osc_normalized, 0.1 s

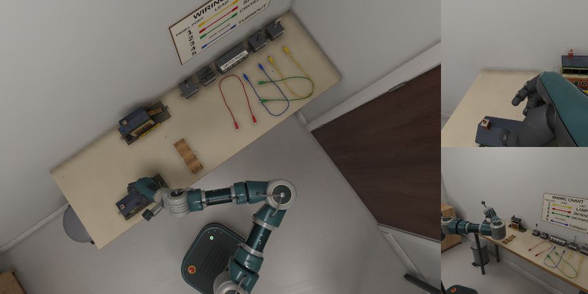R 503 -223 208, 30 64 -71, 90 -43 0, 25, tips 15 19 124, 15 75 125, 7 44 74, -10 40 66, -22 39 59. Base. Camera 276 -451 1277, 6 -9 -99, -84 -54 0

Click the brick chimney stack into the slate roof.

[-0.026, -0.057, 0.014, 0.000, 0.000, 0.000, 0.47, 0.000, 0.000, 0.000, 0.000, 0.000, 0.000, 0.000, 0.000, 0.000, 0.000, 0.000, 0.000, 0.000, 0.000, 0.000, 0.000, 0.000, 0.000]
